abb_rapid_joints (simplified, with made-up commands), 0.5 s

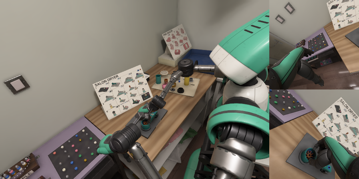R joints 96 7 -96 93 48 -85 94, 513 100 85, -1 -1 -100, 100 -8 -1, 20, tips 15 23 124, 15 71 125, 7 44 74, -10 41 64, -22 40 58. L joints 22 62 30 118 68 -101 12, 445 429 278, 0 0 -100, -100 0 0, 96, tips 15 12 123, 21 -106 124, 4 -106 125, -13 -107 122, -28 -104 102. Torso joints 184. Base. Camera 164 602 799, 49 -64 -59, -84 -52 -15
T_ROB_R: MoveAbsJ [96.0,7.1,-96.5,92.6,47.7,-85.1,94.4], v10, fine, tool0;
T_ROB_R: g_MoveTo 19.8;
T_ROB_R: Set_thumb [15.2,22.6,124.1];
T_ROB_R: Set_index [15.3,71.2,125.5];
T_ROB_R: Set_middle [6.6,43.7,73.8];
T_ROB_R: Set_ring [-10.3,40.7,63.9];
T_ROB_R: Set_little [-22.1,40.1,57.7];
T_ROB_L: MoveAbsJ [21.7,61.8,29.6,117.9,67.6,-101.1,12.1], v10, fine, tool0;
T_ROB_L: g_MoveTo 96.0;
T_ROB_L: Set_thumb [15.0,12.0,123.1];
T_ROB_L: Set_index [21.1,-105.6,124.2];
T_ROB_L: Set_middle [4.0,-106.2,125.3];
T_ROB_L: Set_ring [-12.6,-106.9,121.5];
T_ROB_L: Set_little [-28.1,-104.4,102.2];
Set_torso [183.9];
Set_base [0.0,0.0,0.0];

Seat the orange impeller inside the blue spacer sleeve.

T_ROB_R: MoveAbsJ [96.0,7.1,-96.4,92.5,47.7,-85.1,94.3], v10, fine, tool0;
T_ROB_R: g_MoveTo 28.8;
T_ROB_R: Set_thumb [15.2,16.7,124.1];
T_ROB_R: Set_index [15.3,77.2,125.5];
T_ROB_R: Set_middle [6.6,43.2,73.3];
T_ROB_R: Set_ring [-10.3,40.6,66.3];
T_ROB_R: Set_little [-21.1,39.1,59.3];
Set_base [0.0,0.1,0.0];
